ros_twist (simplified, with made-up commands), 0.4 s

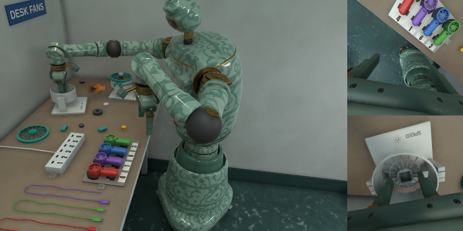R 666 -310 90, -1 0 -100, 13 99 0, 54. L 369 235 205, 0 0 -100, 0 -100 0, 110. Base. Camera 555 994 707, -31 -80 -51, -95 32 7

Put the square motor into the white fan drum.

right_twist: {linear: {x: -0.037, y: -0.118, z: 0.121}, angular: {x: 0.00, y: 0.00, z: 0.33}}
right_gripper: {position: 0.053}
left_twist: {linear: {x: 0.000, y: 0.000, z: 0.000}, angular: {x: 0.00, y: 0.00, z: 0.00}}
left_gripper: {position: 0.110}
cmd_vel: {linear: {x: 0.000, y: 0.000}, angular: {z: 0.000}}
